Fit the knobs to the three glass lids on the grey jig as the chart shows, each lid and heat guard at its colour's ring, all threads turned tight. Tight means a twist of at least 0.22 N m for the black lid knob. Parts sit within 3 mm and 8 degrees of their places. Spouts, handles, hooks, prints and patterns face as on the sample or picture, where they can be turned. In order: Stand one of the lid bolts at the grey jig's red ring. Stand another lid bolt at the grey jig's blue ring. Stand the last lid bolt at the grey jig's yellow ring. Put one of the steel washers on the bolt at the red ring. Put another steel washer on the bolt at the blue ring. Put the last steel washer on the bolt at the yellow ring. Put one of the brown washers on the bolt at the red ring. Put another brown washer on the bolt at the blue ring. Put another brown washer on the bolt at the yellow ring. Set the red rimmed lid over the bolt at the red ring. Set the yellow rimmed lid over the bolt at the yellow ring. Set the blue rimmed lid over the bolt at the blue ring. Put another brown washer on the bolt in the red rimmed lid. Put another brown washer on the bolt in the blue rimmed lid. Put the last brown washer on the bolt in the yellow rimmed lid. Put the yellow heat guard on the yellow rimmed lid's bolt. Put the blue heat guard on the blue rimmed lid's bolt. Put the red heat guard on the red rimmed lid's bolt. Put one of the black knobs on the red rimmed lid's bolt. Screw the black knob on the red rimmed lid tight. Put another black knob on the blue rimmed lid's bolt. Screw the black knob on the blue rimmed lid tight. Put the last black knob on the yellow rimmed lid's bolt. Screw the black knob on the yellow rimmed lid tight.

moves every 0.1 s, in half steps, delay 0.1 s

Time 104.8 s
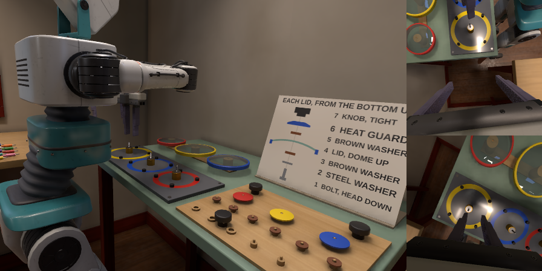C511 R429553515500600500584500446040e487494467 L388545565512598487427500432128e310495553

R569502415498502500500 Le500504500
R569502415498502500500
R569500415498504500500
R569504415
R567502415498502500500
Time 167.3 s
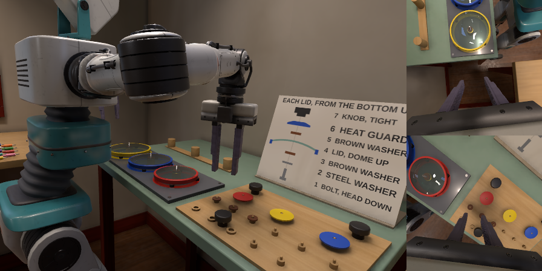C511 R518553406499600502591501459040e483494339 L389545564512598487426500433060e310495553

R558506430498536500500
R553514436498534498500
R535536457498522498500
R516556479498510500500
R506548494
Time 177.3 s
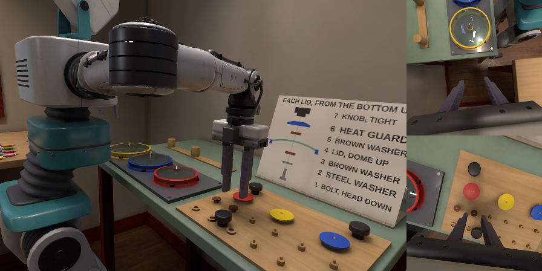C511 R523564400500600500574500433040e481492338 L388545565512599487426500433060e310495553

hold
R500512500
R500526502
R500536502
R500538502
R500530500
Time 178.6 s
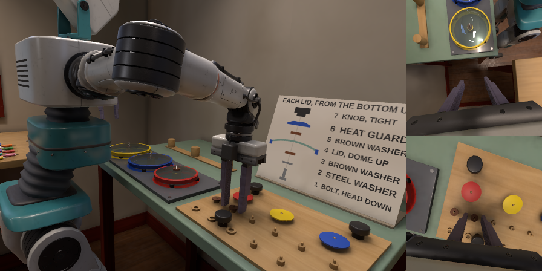C511 R523574401500600500574500433040e483492339 L388545565512599487426500433060e310495553

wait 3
R500502500500500500496
hold
hold
R500488500
R500468500
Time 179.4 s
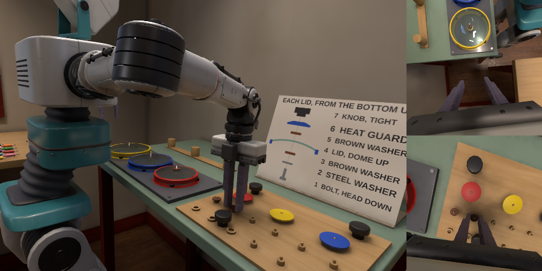C511 R523574401499600500574500433023e483492339 L388545565512599487426500433060e310495553

R500440500e492508493
R498418504
R482416523
R462430545500498502500
R447458566500496500500
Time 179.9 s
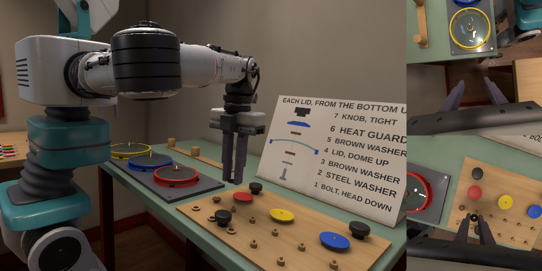C511 R519554406500600500575500434023e484494340 L388545565512599487426500433060e310495553

R438486579500496500500
R433502583500496502500
R431504585500494502500
R431502585502494502500
R433502585502494502500
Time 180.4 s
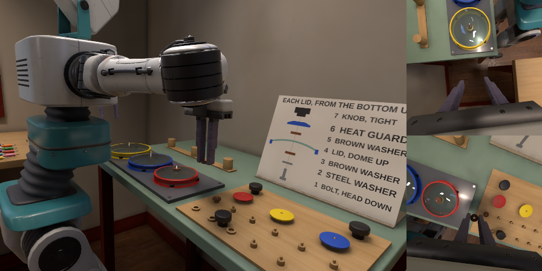C511 R501552428500600500578500437023e500496354 L388545565512599487426500433060e310495553

R433502585
R433502585502496500500e564506609
R433502585502494500500
R431502585 L500500500
R431502585500496502500
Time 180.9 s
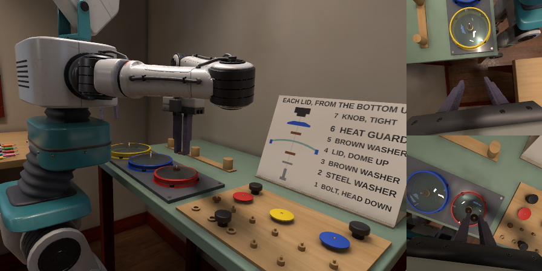C511 R484553449500600500580500441023e514498379 L388545565512599487426500433060e310496553

R433502585502494502500
R433502585502494500500
R431502585502494500500
R431500585
R436500581502496502500
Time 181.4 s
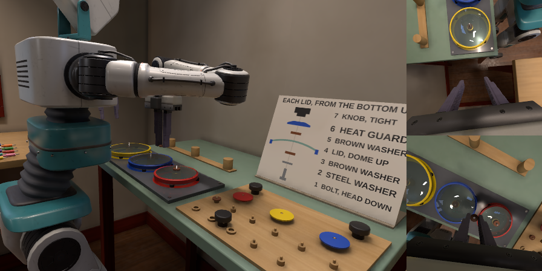C511 R463553475500600499583500444023e516499423 L388545565512599487426500433060e310496553

R449502564502494502500
R464502545
R480500525e488492527
hold
hold
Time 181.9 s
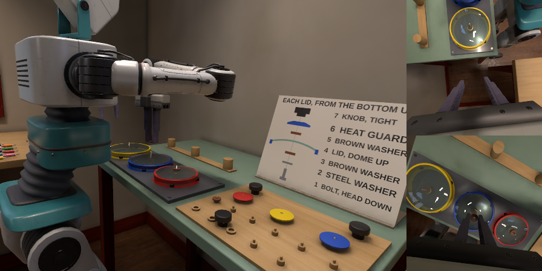C511 R455553485499600500585501447023e512497437 L388545565512599487426500433060e310495553

hold
hold
hold
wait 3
R498518498
R496538494
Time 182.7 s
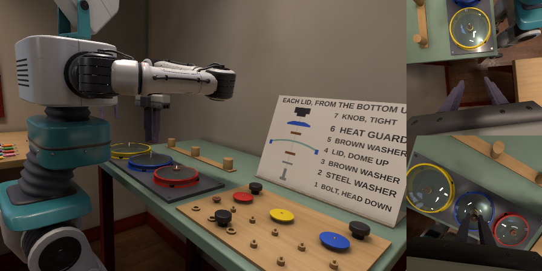C511 R455554485499600500585501447023e512498437 L388545565512599487426500433060e310495553

R496544494
R498540498
R500528500
R500518500
R500516500
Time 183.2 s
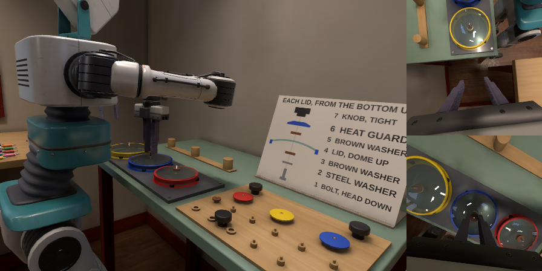C511 R454564484499600500585501447023e512504436 L388545565512599487426500433060e310495553

R500518500
R500512500
hold
hold
R500500500500500500513
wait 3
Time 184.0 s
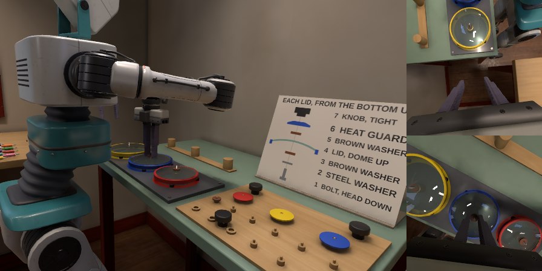C511 R454566484499600500585501447023e512505435 L388545565512599487426500433060e310495553

hold
hold
R500496500
R500478500
R504456496500500500504
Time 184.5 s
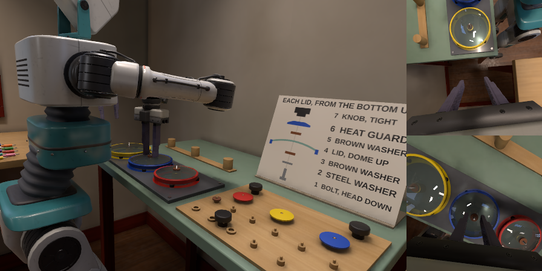C511 R454566484499600500585501447036e512505435 L388545565512599487426500433060e310495553

R518440477
R535438457500502500500
R553460436500506500500
R564486421498506500500
R569498415498506500500
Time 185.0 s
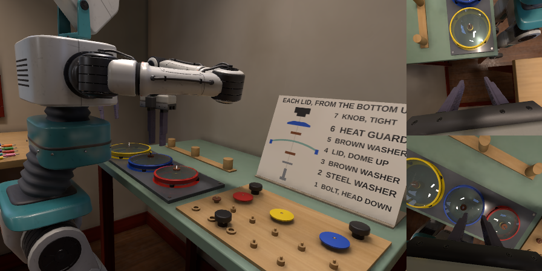C511 R465553471499600501583501444040e518499418 L388545565512598487426500433060e310495553

R569502413498506500500
R569502415498506500500
R569500415498506498500
R569500415498506498500
R569500415500506500500
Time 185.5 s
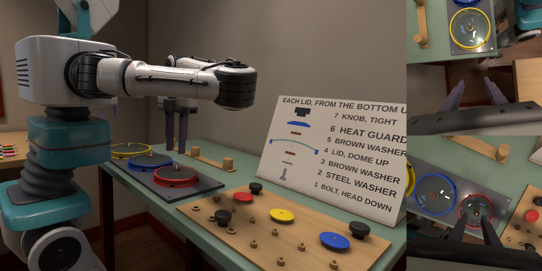C511 R482553450500600501580501440040e517499387 L388545565512598487426500433060e310495553

R569500415500506500500
R569500415498506498500
R571500415498506498500
R571500415498506500500
R569504415498506500500
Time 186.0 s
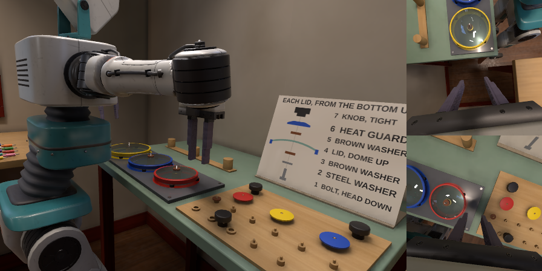C511 R503553424499600501576501435040e496495350 L388545565512598487426500433060e310495553

R562514423498506498500e444494448
R542538449
R520556477
R507548492
R500528500
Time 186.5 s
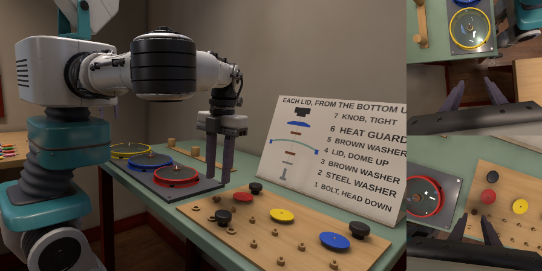C511 R513563412499600500574501433040e487494342 L388545565512598487426500433060e310495553

R498512502
hold
R500500500
hold
R500502500
R500512500
R500524500
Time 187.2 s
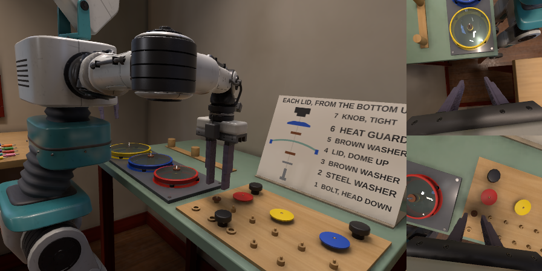C511 R513564413500600500574500433040e487494342 L388545565512599487426500433060e310495553

R500534502
R500536502
R500530500
R500520500
R500510500
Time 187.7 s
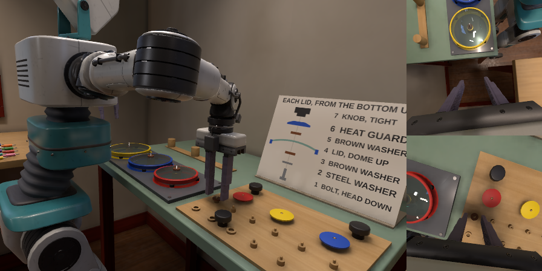C511 R513573413500600500574500433040e488494343 L388545565512599487426500433060e310495553

hold
hold
R500500500500500500480
hold
hold
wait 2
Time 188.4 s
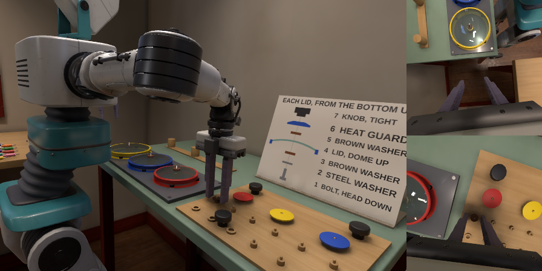C511 R513574413500600500574500433027e488494343 L388545565512599487426500433060e310495553

hold
hold
R500500500500500500496
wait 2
R500488500
R500470500
R500442500
R498420504
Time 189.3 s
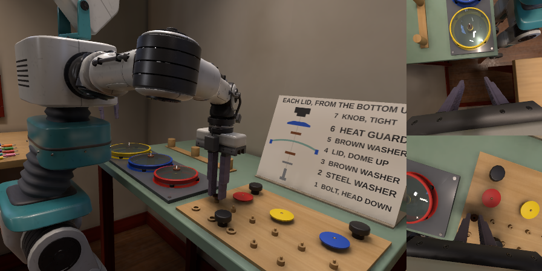C511 R513569413500600500574500433023e487494342 L388545565512599487426500433060e310495553

R482416523
R465428543500498502500
R449456562
R438484577500496502500
R433500585500496500500
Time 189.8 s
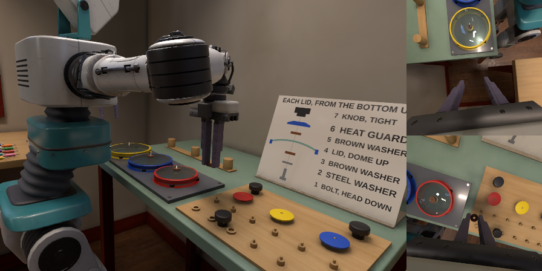C511 R504552423500600500575500434023e498496352 L388545565512599487426500433060e310495553

R431504585500496500500e571510592 Le498500500
R431502585502496502500
R433500583502496502500
R433502583502496502500
R433502583502496500500
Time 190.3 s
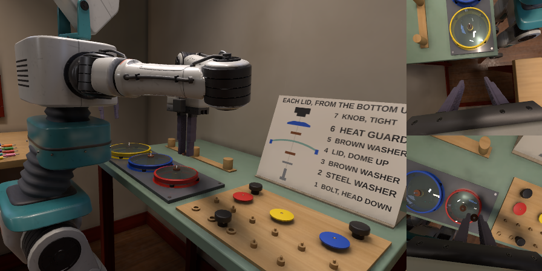C511 R488552444500600500577500436023e513498375 L388545565512599487426500433060e310495553

R433502583500496500500
R433502585502496502500e510496635
R431500585502496502500
R431500583502496500500
R433500583502496500500
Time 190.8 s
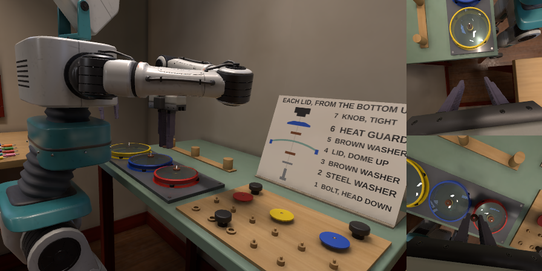C511 R469552467500600499579500439023e518498412 L388545565512599487426500433060e310496553

R433502583502496502500
R433502583502496502500
R433502583502496500500
R433502585502496500500
R433500585502496500500
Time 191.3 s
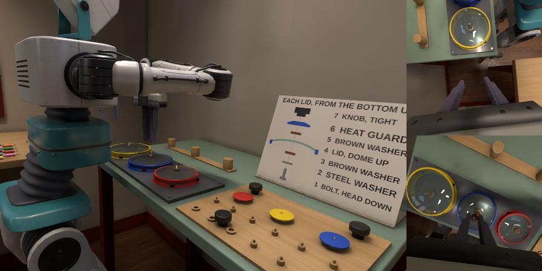C511 R449553492500600499582499442023e505497449 L388545565512599487426500433060e310496553

R433500583502496500500
R433502583504496500500
R435502583504496502500
R438500579502496502500e429490557
R451500566502496500500e438488543 Le498496498
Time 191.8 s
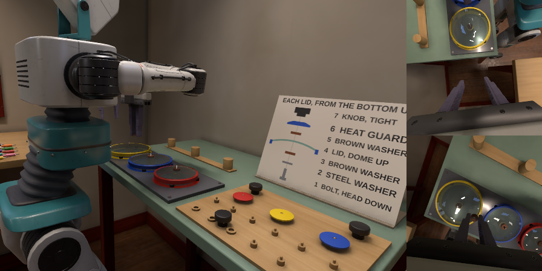C511 R431553514500600499584500445023e485495468 L388545565512599487426500433060e310495553

R466500548
R484502525
hold
R500500500
hold
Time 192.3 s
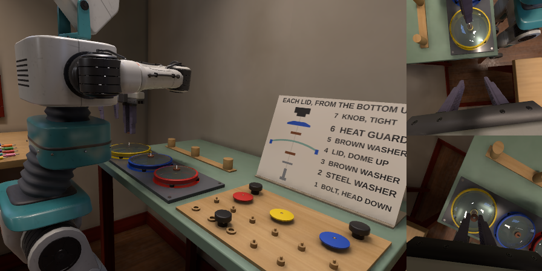C511 R424553523500600500584500446023e479495472 L388545565512599487426500433060e310495553

hold
hold
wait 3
R498518498
R496538496
R496544496
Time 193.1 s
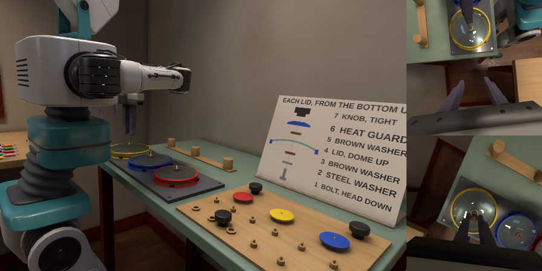C511 R424556523500600500584500446023e479495472 L388545565512599487426500433060e310495553

R498540498
R500528498
R500518500
R500518500
R500518500
